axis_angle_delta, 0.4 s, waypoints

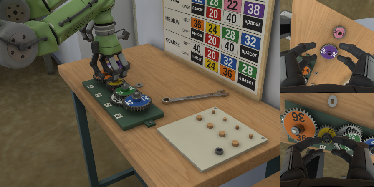R 400 -42 63, 0 0 -100, 31 -95 0, 22, tips 18 -19 131, 18 19 131, -18 19 131, -18 -18 131. L 479 240 105, 0 0 -100, 93 36 0, 55, tips 18 35 135, 18 -36 135, -18 -35 135, -18 35 135. Base. Camera 92 -864 466, 39 79 -47, 88 -47 -7

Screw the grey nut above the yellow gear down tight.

right position: -0.1 0.3 0.0; rotation: -0.01 0.02 -1.00 8.4; gripper: 1.2; thumb: 0.0 0.2 0.0; index: 0.0 -0.5 0.0; middle: 0.0 -0.8 0.0; ring: 0.0 0.8 0.0
left position: 0.0 0.0 0.0; rotation: -0.69 -0.73 -0.03 0.1; gripper: 5.5; thumb: 0.0 0.0 0.0; index: 0.0 0.0 0.1; middle: 0.0 0.0 0.0; ring: 0.0 0.0 0.0
